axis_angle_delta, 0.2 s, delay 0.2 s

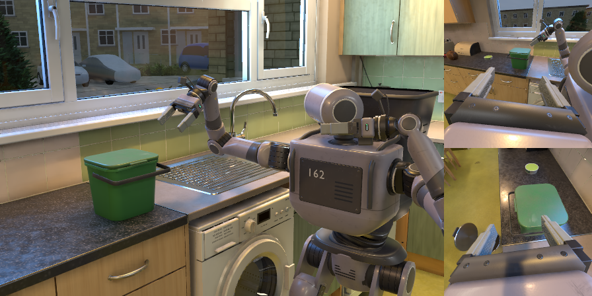R 353 -510 307, 79 -10 -60, -2 -99 14, 94. L 304 83 344, 30 -95 -10, -94 -27 -20, 94. Camera 1486 739 586, -73 -65 -21, -66 75 -1

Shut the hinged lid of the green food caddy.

done
